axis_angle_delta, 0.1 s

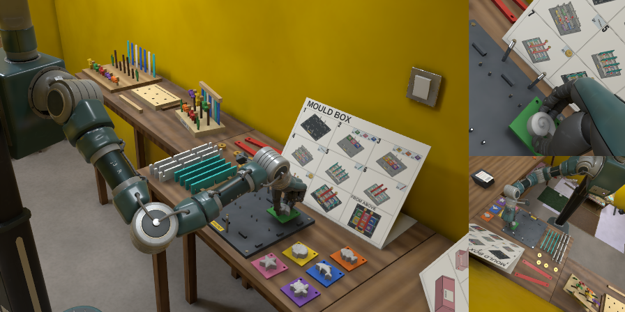R 425 -528 60, 1 0 -100, 100 -2 1, 28, tips 16 25 124, 24 68 125, 5 67 126, -10 42 56, -22 42 51. Base. Camera -521 -1031 833, 71 50 -50, 59 -81 2

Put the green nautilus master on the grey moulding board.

position: 0.9 6.8 0.1; rotation: 0.89 0.29 0.35 0.4; gripper: 1.3; thumb: 0.1 1.7 -0.4; index: -0.1 -0.8 -0.2; middle: 0.0 -0.9 -0.3; ring: 0.0 0.0 0.0; little: 0.0 0.0 0.0
base: 0.0 0.0 0.0
